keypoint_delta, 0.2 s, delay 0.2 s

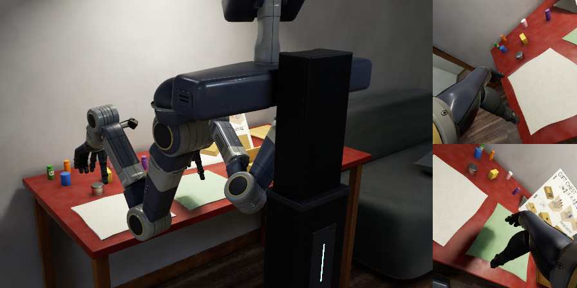R -80 576 1443, 0 100 0, -61 0 79, 96, tips 15 -12 123, 21 106 124, 4 106 125, -13 107 122, -28 104 102. L -362 522 1278, 0 100 0, 61 0 -80, 96, tips 15 12 123, 21 -106 124, 4 -106 125, -13 -107 122, -28 -104 102. Base. Camera 1452, 0 31 95, 100 0 0

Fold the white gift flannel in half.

R461527442484503528506498481t500517502i500485501m500485500r500484500l501488506 L522572449472503522519496493t500483502i500515501m500515500r500516500l501512506 B500500500
